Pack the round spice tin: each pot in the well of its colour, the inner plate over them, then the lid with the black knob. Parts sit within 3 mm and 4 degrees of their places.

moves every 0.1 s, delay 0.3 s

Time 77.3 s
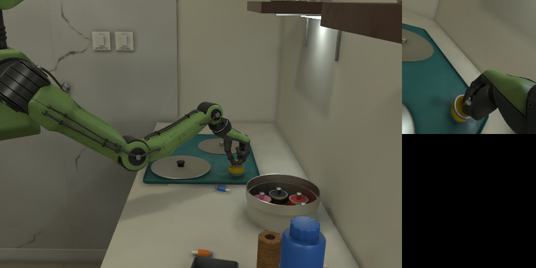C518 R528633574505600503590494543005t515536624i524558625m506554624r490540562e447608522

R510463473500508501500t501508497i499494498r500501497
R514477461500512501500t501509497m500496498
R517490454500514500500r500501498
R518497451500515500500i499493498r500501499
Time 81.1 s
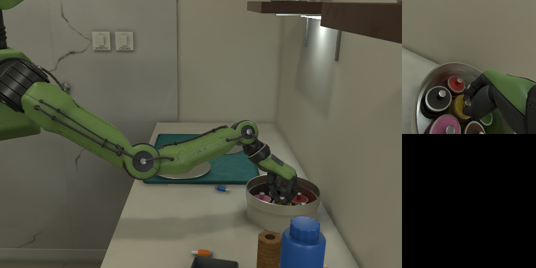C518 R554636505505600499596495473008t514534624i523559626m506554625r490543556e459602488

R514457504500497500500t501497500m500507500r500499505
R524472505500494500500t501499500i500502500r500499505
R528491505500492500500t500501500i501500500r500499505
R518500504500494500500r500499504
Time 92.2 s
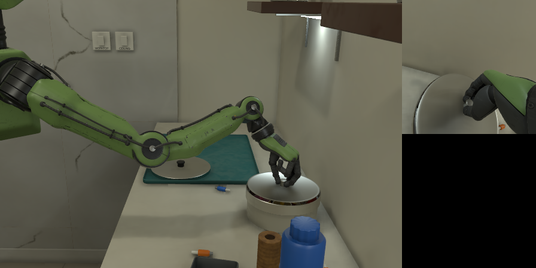C518 R554623506500600500591500459008t513535624i524556625m506560625r490543555e465595491

hold
R500499500
hold
Rt503517494
hold
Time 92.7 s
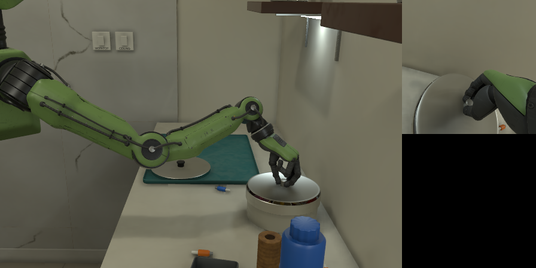C518 R555623506501600500591500459008t513535624i524556625m506560625r490543555e464596491

hold
R500502500500500501500
R500505500500499501500
R500508501
R499509500
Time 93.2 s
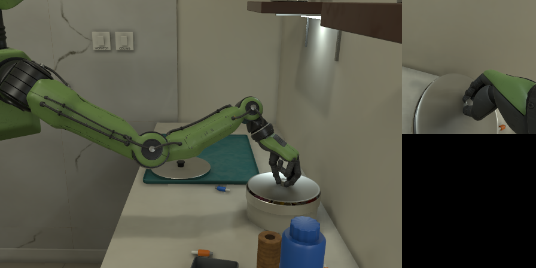C518 R555624506500600500591500459008t514535624i524557625m506560625r490543555e465595491

R499510500
R499510500
R500509500
R500508500
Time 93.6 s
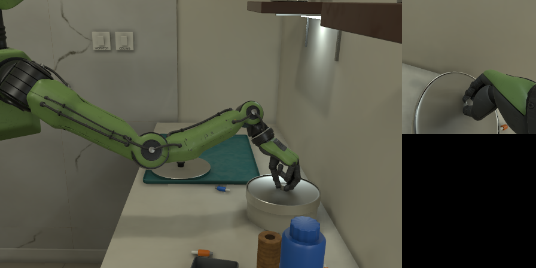C518 R555627506500600500591500459008t514535624i524557625m506560625r490543555e464597491

hold
hold
hold
Rt504518494
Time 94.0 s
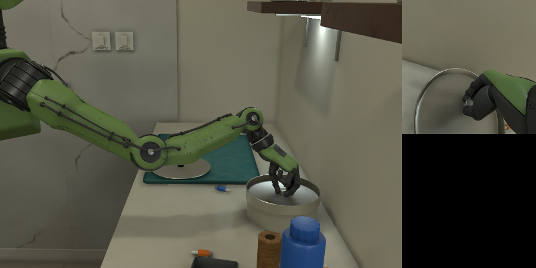C518 R555631506500600500591500459008t514535624i524557625m506560625r490543555e463598491

Rt503513496i499494498m500493497
Rt501505499i499498499m500498499
Rt499499500i500501500m500501500
R499498500t499498500i500502500m500502500
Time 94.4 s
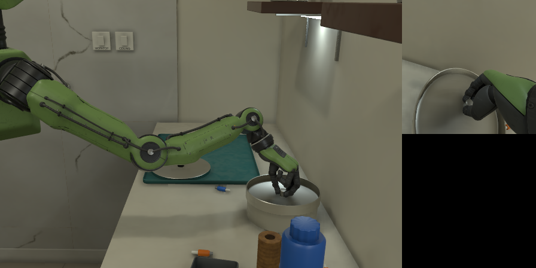C518 R555631506500600500591500459008t515535624i524557625m506560625r490543555e463598491

Rt499497500i500503500m500503500
R500498500t500496500i500504500m500504500
R500496500t501492500i500511500m500509500r500498504
R498483501i500509500m500506500r500497506
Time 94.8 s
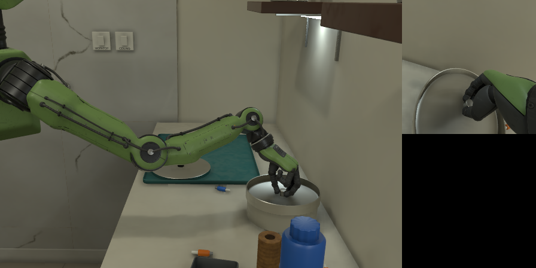C518 R554630506500600500591500459015t513531625i524560626m506563626r490543555e463598491

R495470505t501496500i499505500m501502500r500497507
R483468518500497500500r500499506
R470475531500494501500r500500504
R462490541499491501500
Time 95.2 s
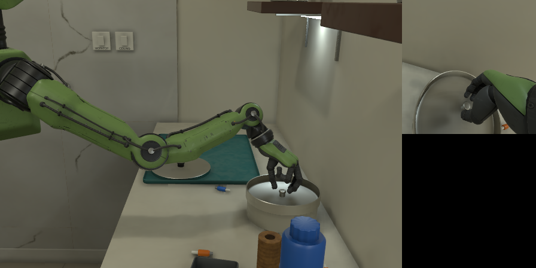C518 R553622507500600500591500460029t515525624i524569626m506569625r490540562e464596491

R459501544500488500500r500500502
R458508546500485500500r500500501
R458508547500482499500
R457508548500479499500
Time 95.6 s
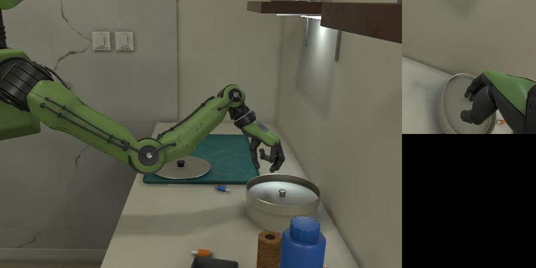C518 R537618524501600500597499474029t515525624i523569626m507569625r490540566e459604494

R457508547500478499500
R457509548500477499500
R458509548500476499500
R458508547500476499500
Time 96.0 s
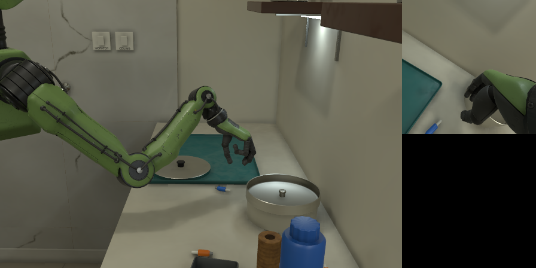C518 R518621543503600500600497504029t515525624i523569626m507569625r490540566e450615500

R458507547501476499500
R457508547501476500500
R458509547501476500500
R459512546500476500500
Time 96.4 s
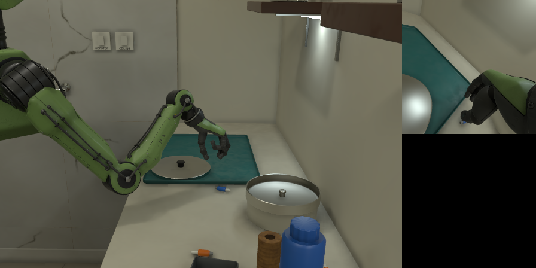C518 R503624561505600501593495535029t515525624i523569626m507569625r490540566e438623510

R461515543500478500500
R469519534501483500500
R478520524501489500500
R488513513500494501500
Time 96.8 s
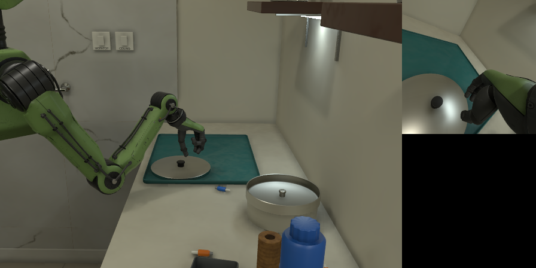C518 R484630581504600503573495568029t515525624i523569626m507569625r490540566e424627523

hold
hold
hold
R499508501t500493500i500507500m500507500
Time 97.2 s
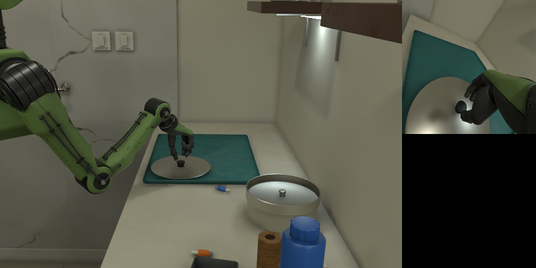C518 R479635586503600503568495573029t515525624i523569626m507569625r490540566e417629526

R499516501
R499518501
R499515501
R499508501
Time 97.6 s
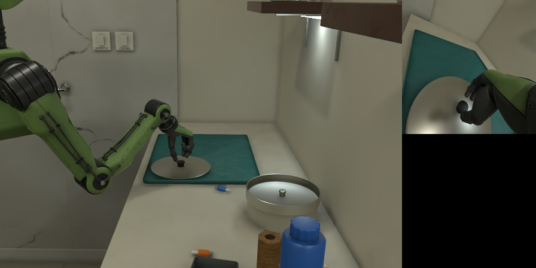C518 R479638586503600504568495573039t515520624i523574626m507574625r490540566e416630525

R500503500500500499500
hold
hold
R500500500500500500500t500505500i500495500m500495500
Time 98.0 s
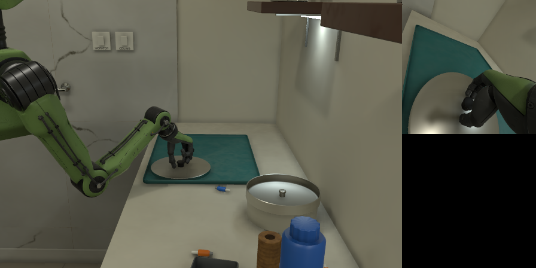C518 R479642586504600504568495573043t515518624i523576626m507576625r490540566e414631524

Rt500506500
Ri500495500m500495500
Rt500505500i500494500m500495500
Rt500504500i500495500m500495500
Rt500504500i500494500m500494500
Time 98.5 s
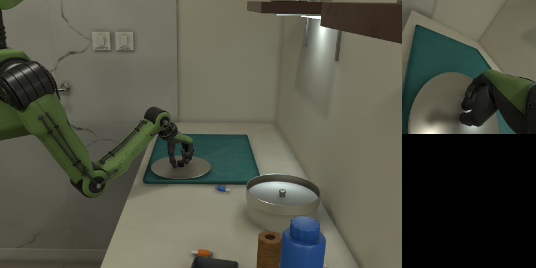C518 R479642586504600504568495573033t515523624i523571626m507571625r490540566e414631524

Rt500505500i500494500m500501500
Rt500500499i500494500
Rt501507498i500497499m500495498
Rt501514496i499494497m499491497r500500497
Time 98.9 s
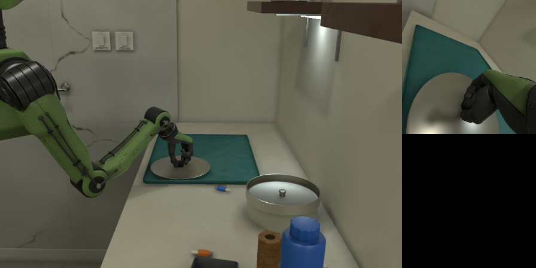C518 R479642586504600504568495573024t515526625i524565626m507566626r490540566e414631524

R500497500t501512497i499496498m499493498
R500484500t501513497i499495498m500494498r500500497
R500468500i499494498m500494498r500500497
R502453497500501500500t501512497m500494498
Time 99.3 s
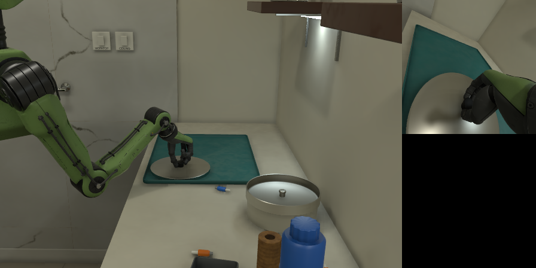C518 R479642586503600504568495573020t515529624i524563625m506565625r490540564e415631524

R505447492500503500500t501513497i499493498m500493498r500500497
R516456477500511500500t501515496m500492497r500501497
R526472462500518500500t502517495i499492498
R533487452500523500500i498491497m499491496r500501498
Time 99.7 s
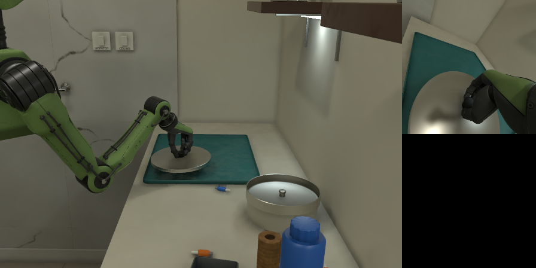C518 R480627585504600504569495573019t515530624i524563625m506564625r490540561e422625529

R535496450500525500500r500501498
R535500449500526500500
R535500449500526500500
R536500449499525500500m500492497r500501499
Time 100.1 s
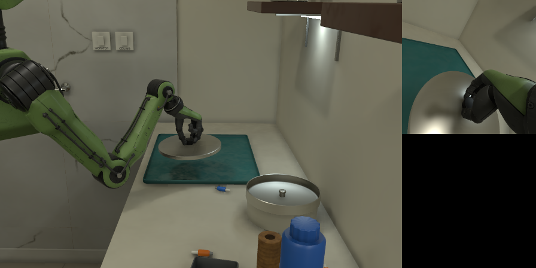C518 R493617566505600503588495547018t515530624i523562625m506564625r490541557e435623517

R536500448499525500500
R535500449500525500500
R535500449500525500500
R535499449500525499500
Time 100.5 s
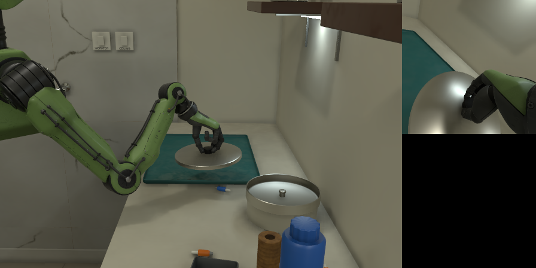C518 R508617545505600501599495510018t515530624i523562625m505563625r490543556e445619501

R536499448500524499500t501517494
R535499449499522500500
R533500451499520500500
R528500459500516499500
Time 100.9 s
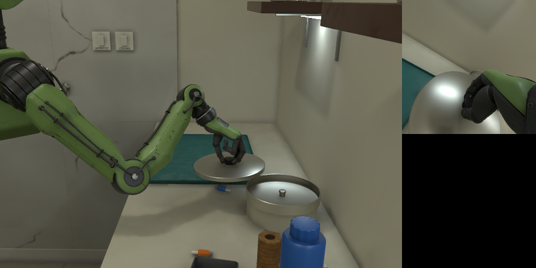C518 R524618524505600499596495473018t515530624i523562625m505564625r490543556e453612488

R521499468500512499500
R510499482
hold
R499499499500500500500t500517495
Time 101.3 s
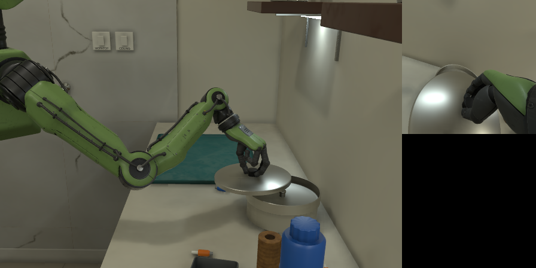C518 R537618506504600498587495450018t515530623i523562625m505564625r490543556e458604482

hold
R499499500500500500500
R501500500
R512500500502500501500
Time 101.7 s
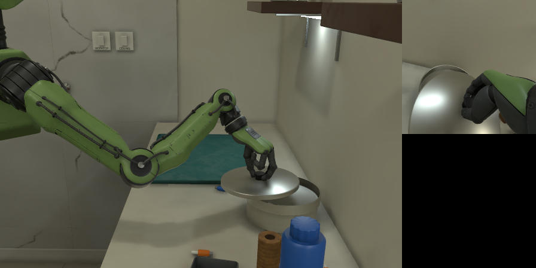C518 R537618504505600497586495449018t515530624i523562625m505564625r490543556e458604481

R523501501503501503500
R530502502503499503500
R531503501503497502500
R526505501502495501500
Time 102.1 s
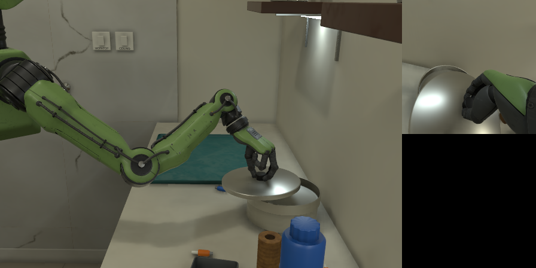C518 R542618504502600500586498448018t514530624i523562625m505564625r490543556e461601484

R519506501501495499500
R510504501500496499500
hold
hold
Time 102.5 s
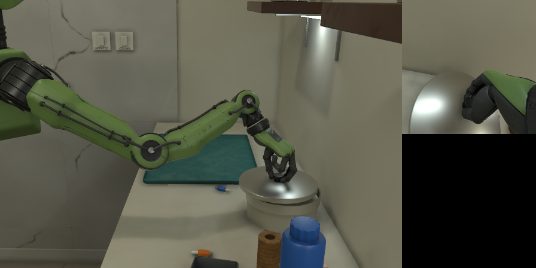C518 R554621505500600503588502453018t514530624i523562625m505564625r490543556e465594490

hold
hold
R500502500501501500500
R500506500501502500500
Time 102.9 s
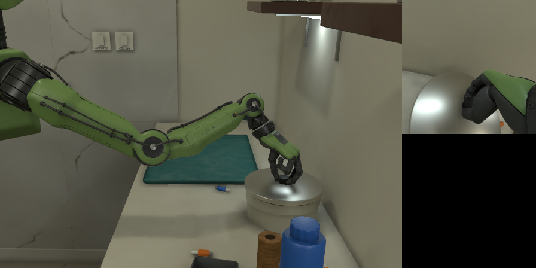C518 R554621505500600503589501455018t514530624i523562625m505564625r490543556e465594491

R499508500
R499508500
hold
R500502500
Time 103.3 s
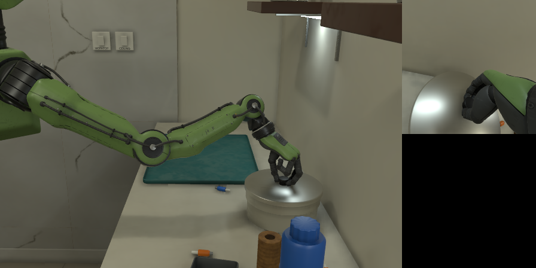C518 R554623505500600503588502453018t514530624i523562625m505564625r490543556e465595491

hold
hold
Rt500513497i499494499m501494498
R500499500t500504499i500498499m500498499
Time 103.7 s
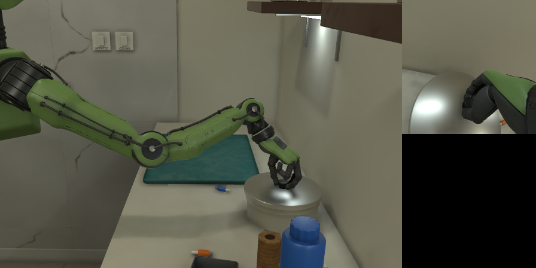C518 R554625505500600503588501453018t514530624i523562625m505563624r490543556e465595491

Rt500499500i500501500m500501500
R500498500t500498500i500502500m499502500
R500497500t500497500i500503500m500503500
R500495500t500496500i500504500m500504500
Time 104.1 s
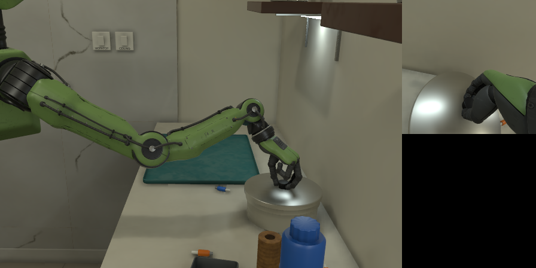C518 R555625505500600503588502453020t514528624i524563625m506564625r490543556e465595491

R499485501t500488500i500513500m500513500r500498504
R498474501500499500500t501485500i500517500m500515500r500497506
R493466501498497497500t501489500i500512500r500498507
R486465501495495493500m501504500r500500506
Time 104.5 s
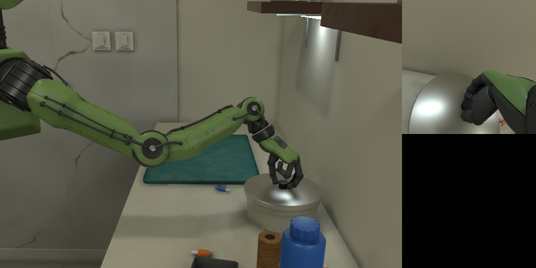C518 R554622505500600504588502453033t514522624i524570625m506571625r490542557e465594491

R480470502494493491500t500499500
R477475502493493490500r500500502
R477478503495494491500r500500501
R479481503496496493500
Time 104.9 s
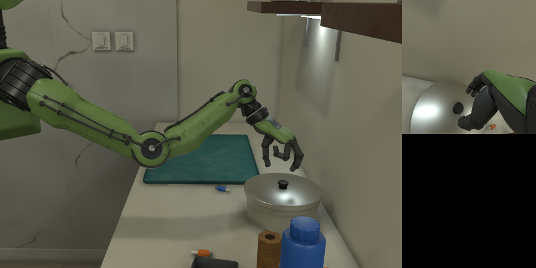C518 R548606506511599497591489461055t515511624i524582625m506582625r490540565e464596486

R487488502
hold
R500500501
hold
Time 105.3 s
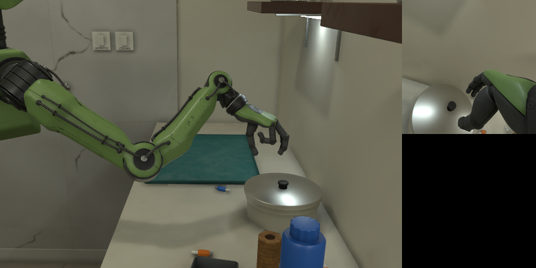C518 R541600506520598493592479466055t515511624i524582625m506582625r490540566e461600480

hold
hold
hold
hold
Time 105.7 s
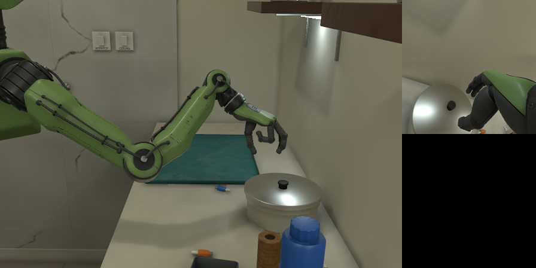C518 R542600506519598493592479466055t515511624i524582625m506582625r490540566e461600480

hold
hold
hold
hold
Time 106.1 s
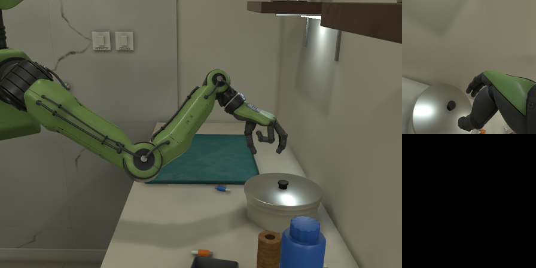C518 R542600506519598493592479466055t515511624i524582625m506582625r490540566e461600480

hold
hold
hold
hold
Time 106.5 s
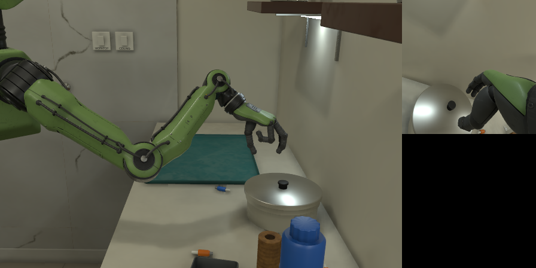C518 R542600506519598493592479466055t515511624i524582625m506582625r490540566e461600480

done
